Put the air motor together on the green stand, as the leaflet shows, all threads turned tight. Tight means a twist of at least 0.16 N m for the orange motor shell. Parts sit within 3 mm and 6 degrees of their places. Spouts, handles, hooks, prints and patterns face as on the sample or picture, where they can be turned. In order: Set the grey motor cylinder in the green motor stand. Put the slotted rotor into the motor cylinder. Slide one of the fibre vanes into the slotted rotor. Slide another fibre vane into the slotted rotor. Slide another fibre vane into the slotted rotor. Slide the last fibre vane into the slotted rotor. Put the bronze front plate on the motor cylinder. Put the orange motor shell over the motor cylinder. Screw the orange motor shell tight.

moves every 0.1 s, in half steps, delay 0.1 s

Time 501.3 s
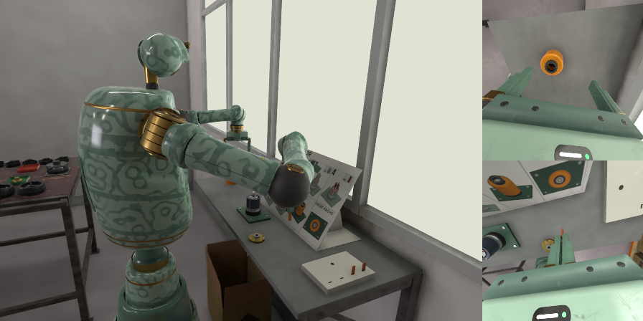C516 R540605465501600500541500409002e528555392 L495599615500600500600500509110e424550604

R435476601e520492600
R435478601e516484604
R434478601e507482605
R434476601502502500500e497484608
R434476601e489484609
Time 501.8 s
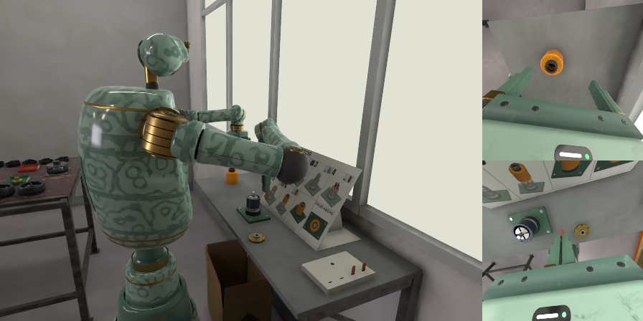C516 R522598493500600499540499408002e533552419 L495599615500600500600500509110e424549604

R438482597e483480605
R449508580e479496583
R463538555
R482546529e484524527
R495540508e496510504
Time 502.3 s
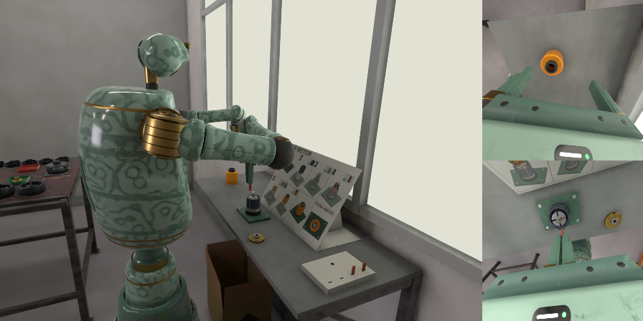C516 R509601514500600499540499408002e529551444 L495600615500600500600500509110e424550604

R500522498
hold
hold
hold
R504504500
R508508503
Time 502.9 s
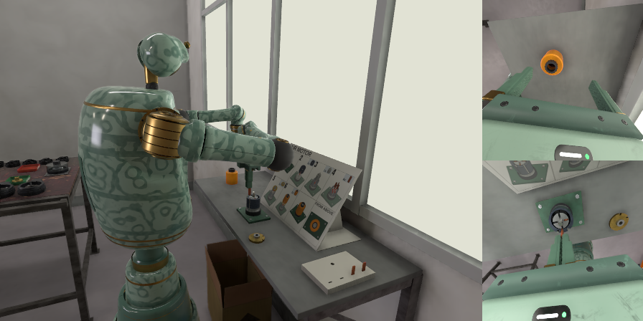C516 R509605515500600500540500408002e528552445 L495599615500600500600500509110e424549604

R506508502
R502508502
R500508500
R498508498
R498508498
